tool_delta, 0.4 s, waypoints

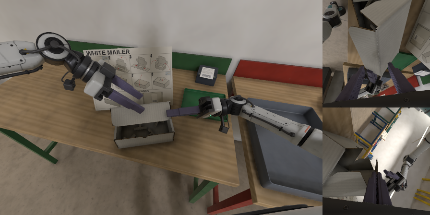R 30 379 312, -99 0 -15, 7 -89 -45, 2. L -77 335 326, 68 73 5, -17 9 98, 64. Base. Head -8 48. Camera 554, 0 74 67, 100 0 0

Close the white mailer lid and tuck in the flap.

R499487500501499465499 L515502522502500502500 B500500500 E499500
